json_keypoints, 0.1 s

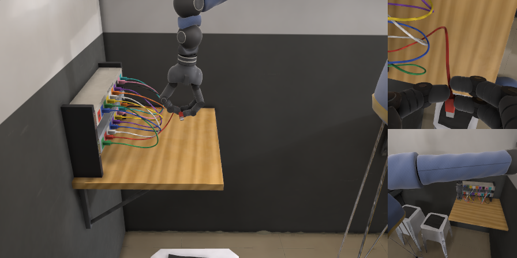R 638 -454 1062, 11 -1 -99, -99 -12 -10, 1, tips 0 -15 158, 15 6 159, -15 12 161. Base. Camera 593 594 1557, 0 -88 -47, -100 -1 1
{"arm": {"points": [625.2, -452.2, 1180.8, 648.6, -452.2, 1062.6, 627.4, -454.9, 1060.4], "thumb": [0.0, -14.9, 158.3], "index": [15.2, 5.8, 159.3], "middle": [-15.2, 12.4, 161.2]}, "base": [0.0, 0.0, 0.000]}

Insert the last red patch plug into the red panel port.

{"arm": {"points": [651.8, -444.9, 1196.0, 675.2, -448.5, 1077.9, 655.6, -445.3, 1075.6], "thumb": [0.0, -8.5, 155.1], "index": [15.2, 2.5, 157.3], "middle": [-15.2, 4.6, 157.7]}, "base": [0.0, 0.1, 0.000]}
